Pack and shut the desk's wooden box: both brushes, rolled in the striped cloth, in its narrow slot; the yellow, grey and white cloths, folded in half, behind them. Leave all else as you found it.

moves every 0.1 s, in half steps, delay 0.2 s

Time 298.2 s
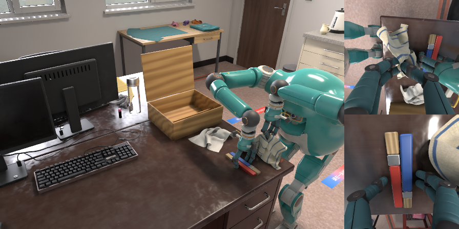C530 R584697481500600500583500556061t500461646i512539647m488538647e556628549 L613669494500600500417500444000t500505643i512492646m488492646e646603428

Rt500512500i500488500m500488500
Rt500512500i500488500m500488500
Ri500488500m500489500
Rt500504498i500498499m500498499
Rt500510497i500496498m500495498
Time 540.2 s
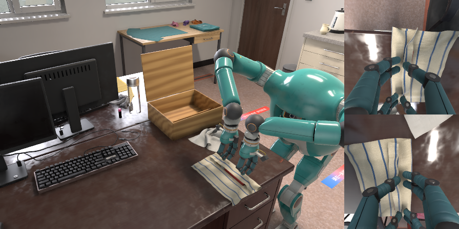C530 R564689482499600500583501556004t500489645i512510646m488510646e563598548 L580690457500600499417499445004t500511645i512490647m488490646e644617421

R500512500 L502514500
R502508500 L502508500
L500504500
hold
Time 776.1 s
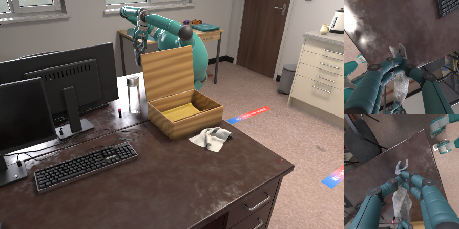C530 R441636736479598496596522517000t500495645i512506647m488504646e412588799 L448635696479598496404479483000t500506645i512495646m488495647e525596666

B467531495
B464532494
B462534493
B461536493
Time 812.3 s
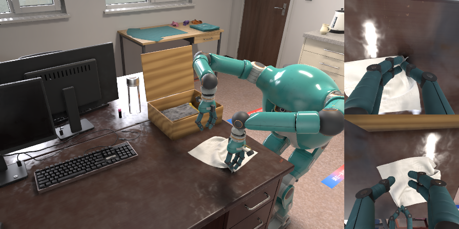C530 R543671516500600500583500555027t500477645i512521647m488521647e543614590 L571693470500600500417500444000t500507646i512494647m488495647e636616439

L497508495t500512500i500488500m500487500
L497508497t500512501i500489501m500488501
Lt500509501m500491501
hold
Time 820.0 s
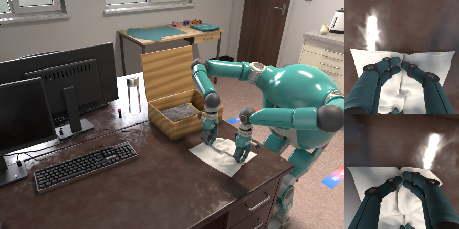C530 R549697521499600499574501567000t500492646i512509646m488508647e541625593 L583698486500600500427500431001t500508645i512490646m488491647e636614440

R498508502t500500499i500494500m500499499 Lt500499499i500506500m500507499
R498508502i500493499 Li500506499m500507499
R498506500502500500500i500498499m500497499 Li500506499m500502499
Rt500508496i500495497m500492497 Li500506499
Rt500515493i500490495m500487495 L500506498t500494498i500503499m500505498
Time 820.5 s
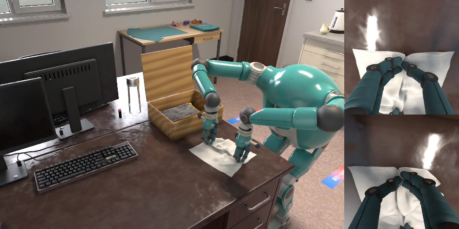C530 R550697521500600499574501567000t500491646i512505647m488507647e541625593 L583697486500600500427500431000t500509646i512493647m488495648e636614440

R498508500t500518491i500486493m500485493 Lt500488494i500508496m500511495
Lt500482491i500512494m500515493
R500506500 L500508498t500482490i500513493m500515492
Lm500515493
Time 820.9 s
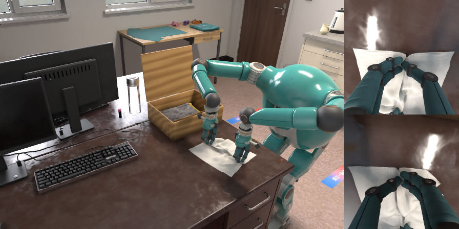C530 R549697521500600500574500567000t500493645i512505647m488505647e541625593 L583697486500600500427500431000t500508646i512495647m488496647e636614440

hold
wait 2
R500500500 L500500498
R500494500 L500492498
R500484500 L500482498
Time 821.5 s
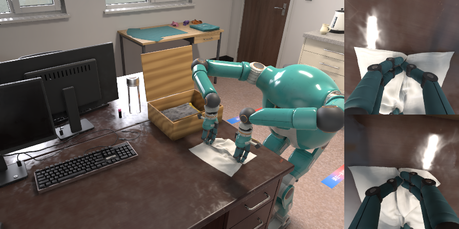C530 R549697521500600500574500567000t500493645i512505646m488505647e541625593 L583698486500600500427500431000t500507645i512496646m488496647e636614440

R500474500 L500472498
R500466500 L502464498
R502460502 L501458496
R502458500 L499456496
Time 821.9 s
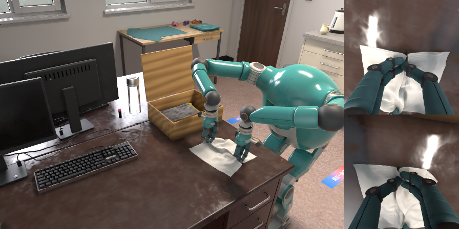C530 R549694521500600500574500567000t500494645i512505646m488505647e541624593 L583694486500600500427500431000t500507645i512496646m488497647e637612440

R502460500 L501456496
R502460500500502498500 L502458498500502500500
R502458500500504500500 L502458498500504500500
R504458499e506472501 L501458496500504498500
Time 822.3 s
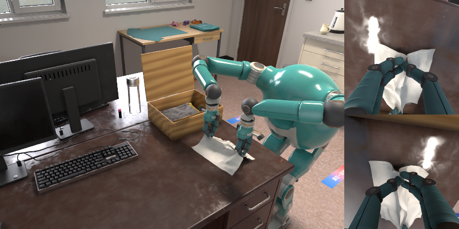C530 R550685521500600500574500567000t500494645i512505646m488505647e541620594 L583684485500600500427500431000t500507645i512496646m488497647e639608439

R504458499500502500500 L501456496500504498500
R504460499500504500500 L501458496500504500500
R504460499 L501458496500504500500e511478504
R504458499500502500500 L501458494500504500500
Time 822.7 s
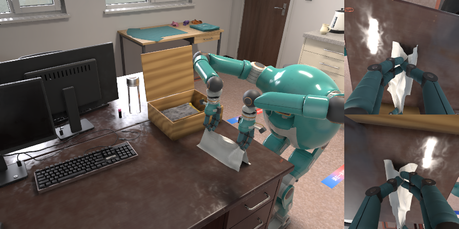C530 R551675521500600500575500566000t500494645i512505646m488505647e542615595 L583675484501600500425501433000t500507645i512496646m488497647e641604440

R506456499500502500500 L501458494500504500500
R506458499502504500500 L503458493500504500500
R505460497 L503458495
R505462497500502500500 L501462496500502500500
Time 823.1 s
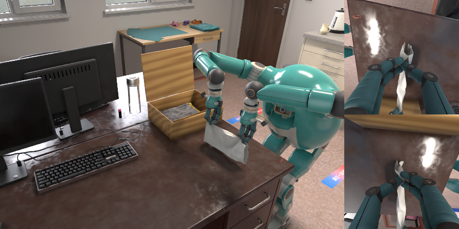C530 R552666521500600500577500564000t500494645i512505646m488505647e544611594 L583666483500600500423500436000t500507645i512496646m488497647e644600440

R506468499500502500500 L501468496500504500500
R504476499 L502476498
R502484498 L502484498
R502492498
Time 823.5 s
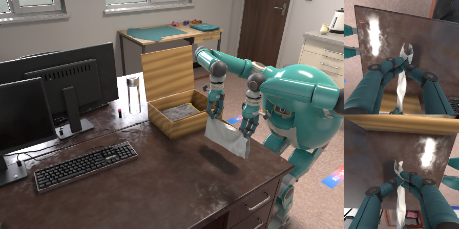C530 R553658521500600500578500562000t500494645i512505646m488505647e545608593 L584657482500600500422500438000t500507645i512496646m488497647e646598440

L500498500
L500500500
hold
hold
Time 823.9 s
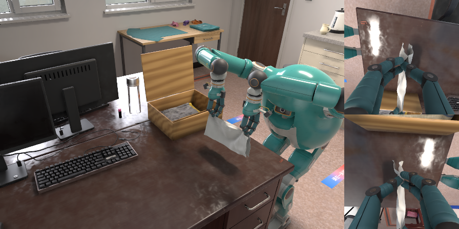C530 R553656520500600500578500562000t500494645i512505646m488505647e545607593 L584655481500600500422500438000t500507645i512496646m488497647e646597440

hold
hold
hold
hold
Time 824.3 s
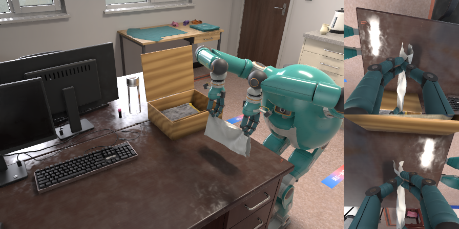C530 R553656520500600500578500562000t500494645i512505646m488505647e545607593 L584655481500600500422500438000t500507645i512496646m488497647e646597440

hold
hold
hold
hold
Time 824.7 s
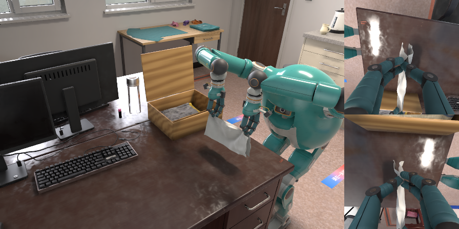C530 R553656520500600500578500562000t500494645i512505646m488505647e545607593 L584655481500600500422500438000t500507645i512496646m488497647e646597440

hold
R500500500500502500500
R503496497498504500500 L501496494500504500500
R509490494498508500500e505486497 L498490484500508500500
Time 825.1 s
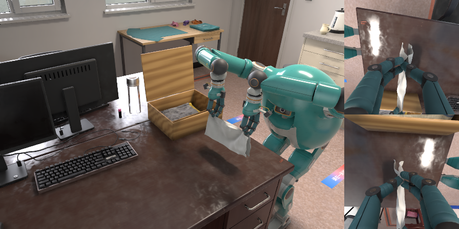C530 R553656520500600500578500562000t500494645i512505646m488505647e545607593 L584655481500600500422500438000t500507645i512496646m488497647e646597440

R518484488498512502500 L498484474498512502500
R525480484499516504500 L499480467498516502500
R529476481499522504500 L497476460497522505500
R532472476498524502500 L496472454497524505500
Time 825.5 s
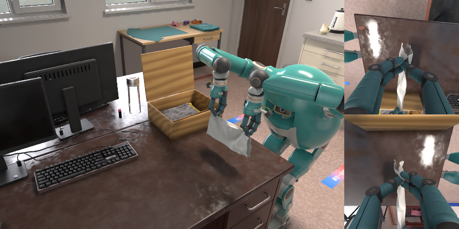C530 R556653518499600499583501556000t500494645i512505646m488505647e546605592 L584652477499600500417499444000t500506645i512496646m488496647e648597439

R533472474498524502500 L494470454497524505500
R533472472497526505500 L494472454497526505500
R533474472497526505500 L494474456497526505500
R535474472499526504500e521472466 L493476459497526505500e513496495
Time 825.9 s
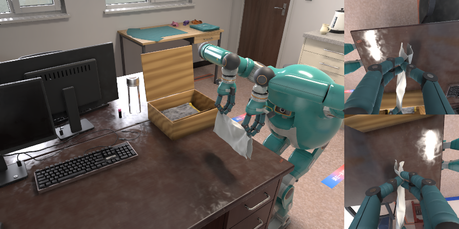C530 R563647513496600498591504540000t500494645i512505646m488505647e548601586 L582646467496600499409495460000t500506645i512497646m488496647e652597437

R533476472499526504500e525470466 L493478459497524503500
R532478470499524504500 L493478461498524502500
R532480468499524504500 L492478463499526504500
R534480468499526504500 L492478463499526504500
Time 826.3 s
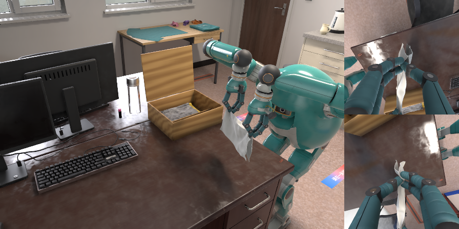C530 R570642507492600498597508521000t500494645i512505646m488504647e553595579 L581641458493600498403492478000t500506645i512497646m488496647e654597436

R534480468499526504500 L492480463499526504500
R533482466499524504500 L490482465499526504500t500484492
R533482466499524504500 L488482466499524504500
R531484466501526504500e538480461 L489484468499524504500
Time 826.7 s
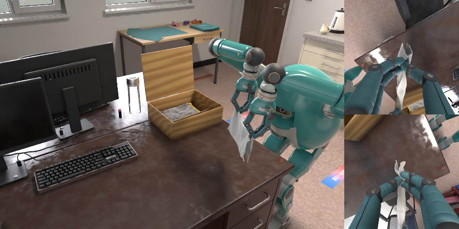C530 R577637500489599500599511502000t500494645i512505646m488504647e559591570 L579636450489599500401489498000t500506645i512497646m488496647e655598435

R528486469500522502500e537480465 L492486473501522504500
R524488472498518502500 L493488477500520502500
R518492480498514502500 L492492483498514502500
R511496487500510502500 L493496489498510502500
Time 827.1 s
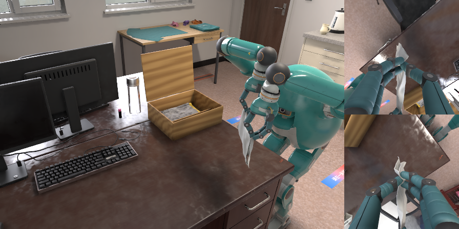C530 R584634492486599502598514485000t500494645i512505646m488504647e567587561 L577633443487599503402486515000t500506645i512497646m488496647e655599435

hold
R503498497
R500500500
hold
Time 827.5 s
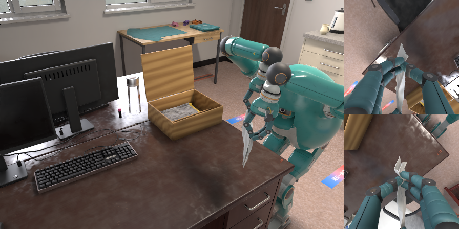C530 R586633490485599503597515479000t500494645i512505646m488504647e571586557 L576632441486599503403485522000t500506645i512497646m488496647e654599435

hold
hold
hold
hold
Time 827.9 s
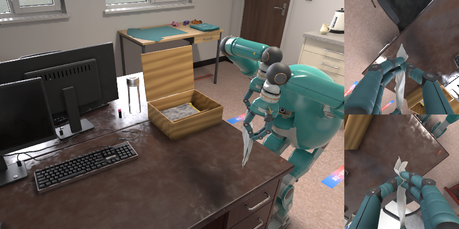C530 R586633490485599503597515479000t500494645i512505646m488504647e571586557 L576632442486599503403485522000t500506645i512497646m488496647e654599435

B500498494
B501495484
B501492472
B501488460
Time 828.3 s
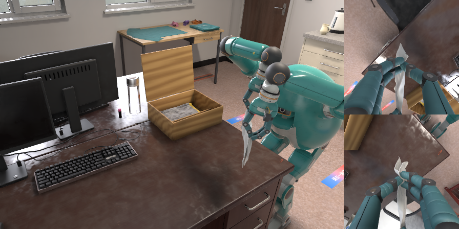C530 R585633491485599504596515478000t500494645i512505646m488504647e570586558 L574632443485599503404485523000t500506645i512497646m488496647e653599435

B501485450
B502483441
B502481434
B502479429
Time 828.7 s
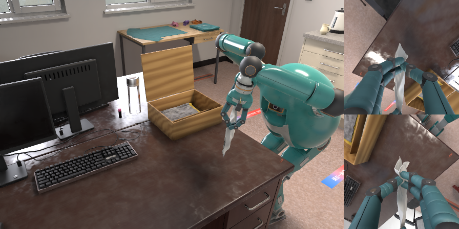C530 R573633508486599505593515465000t500494645i512505646m488504646e567586574 L556632462486599505408485535000t500506645i512497646m488496647e636599442

B501478425
B501478424
Li500511495 B502478425
B502479428
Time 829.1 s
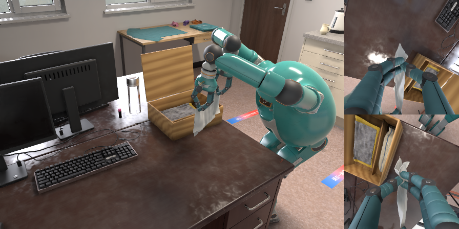C530 R558633539488599508583515446000t500494645i512505646m488504646e567586604 L530632498488599508418486555000t500506645i512497646m488496647e605599460

B501480432
B501482439
B502484447
B502487457
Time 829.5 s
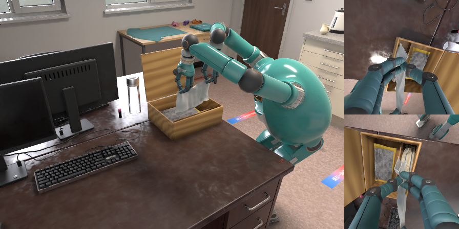C530 R550633573490599510569515429000t500494645i512505646m488503646e573586634 L514632538490599510431486571000t500506645i512497646m488496647e579599486

B501491468
B500494479
hold
hold
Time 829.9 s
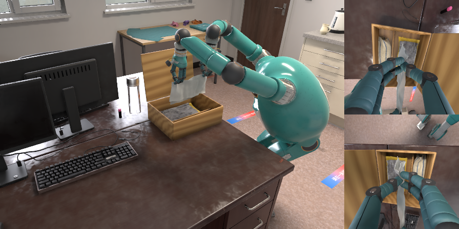C530 R549633592491599512560515421000t500494645i512505646m488503646e580586652 L509632562491599511441486579000t500506645i512497646m488496647e566599504

hold
hold
hold
hold
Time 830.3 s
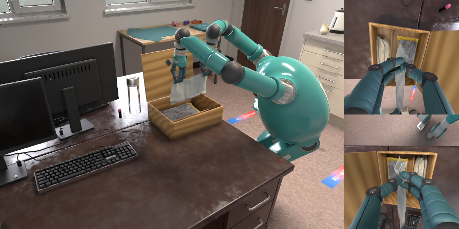C530 R549633592491599512559515421000t500494645i512505646m488503646e581586654 L509632563491599511441485579000t500506645i512497646m488496647e565599506

hold
hold
hold
hold
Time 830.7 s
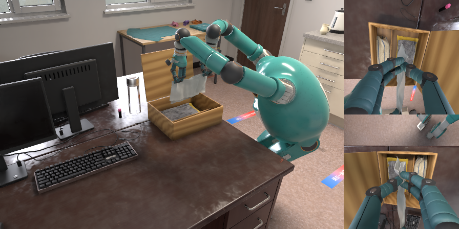C530 R549633593491599512559515421000t500494645i512505646m488503646e581586654 L509632563491599511441485579000t500506645i512497646m488496647e564599506

hold
hold
hold
hold
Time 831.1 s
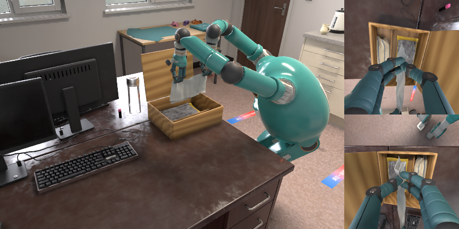C530 R549633593491599512559515421000t500494645i512505646m488503646e581586654 L509632563491599511441485579000t500506645i512497646m488496647e564599506

hold
hold
hold
hold
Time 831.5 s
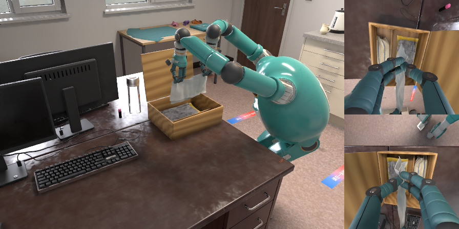C530 R549633593491599512559515421000t500494645i512505646m488503646e581586654 L509632563491599511441485579000t500506645i512497646m488496647e564599506

hold
hold
hold
hold
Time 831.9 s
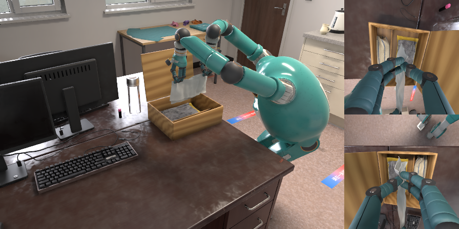C530 R549633593491599512559515421000t500494645i512505646m488503646e581586654 L509632563491599511441485579000t500506645i512497646m488496647e564599506

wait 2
R497504495 L495504497
R495508489500502500500 L490510494500502500500
R490516482502504500500 L485518489500504500500
R489522478502506500500 L482524486500504502500
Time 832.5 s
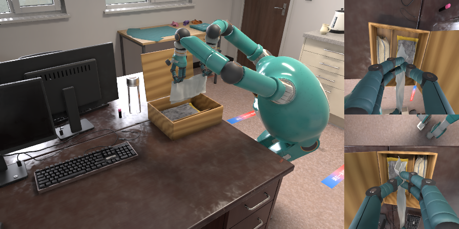C530 R549633592491599512559515421000t500494645i512505646m488503646e581586653 L509632563491599511441485579000t500506645i512497646m488496647e564599506

R491528477502506500500 L484530485500506502500
R494532481502506502500 L491534488500506502500
R497538486 L498538490
R502542491502502500500 L501540494501500504500
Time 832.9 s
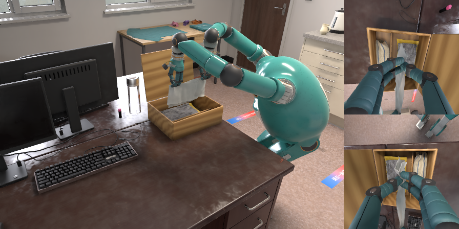C530 R547638588492599514556516419000t500494645i512505646m488503646e579588648 L506637560491599512444485581000t500506645i512497646m488496647e564602505

R503542495e492512494 L503544495501500504500
R503544495502500500500e494510493 L503544495501500504500
R503544497504500499500 L503546495501500504500
R503544497504500499500 L503544497503500503500
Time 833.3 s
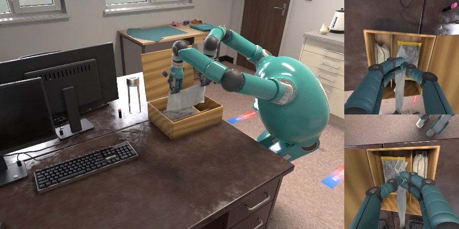C530 R547646586492599515554517418000t500494645i512505646m488503646e577592646 L506646558489599513445483582000t500506645i512497646m488496647e564606500

R502540498504500499500 L502538498
R502534498 L502532498500500502500
R502524498 L500524500
R500514500502502500500 L500516500500500502500
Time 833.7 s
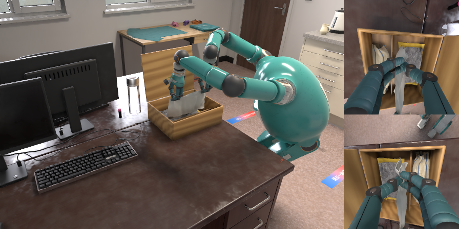C530 R547656585493598518555519418000t500494645i512505646m488503646e576596644 L506656558486598514446481582000t500506645i512497646m488496647e565610496

R500508500
L500502500
hold
hold
